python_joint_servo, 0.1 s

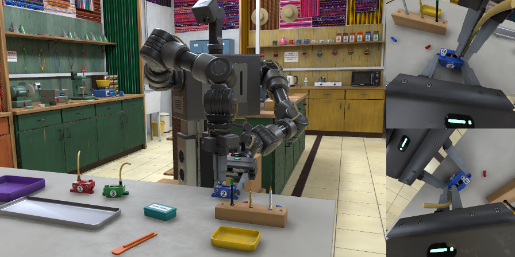R joints 107 21 -129 71 -64 25 -142, 639 -286 54, 1 0 -100, 98 20 1, 7. L joints 57 -12 -77 58 -8 -28 -121, 647 -267 19, 62 -68 -40, -74 -67 0, 54. Torso joints 699. Camera 1556 -756 347, -91 39 -15, 40 92 -2
right.servo_j([1.868, 0.373, -2.251, 1.231, -1.111, 0.436, -2.476])
right.gripper.move(0.007)
left.servo_j([1.002, -0.211, -1.338, 1.019, -0.137, -0.494, -2.117])
left.gripper.move(0.054)
torso.move(0.699)

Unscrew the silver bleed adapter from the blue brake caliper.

right.servo_j([1.868, 0.372, -2.252, 1.228, -1.111, 0.437, -2.477])
right.gripper.move(0.022)
left.servo_j([1.002, -0.212, -1.337, 1.015, -0.137, -0.495, -2.117])
left.gripper.move(0.045)
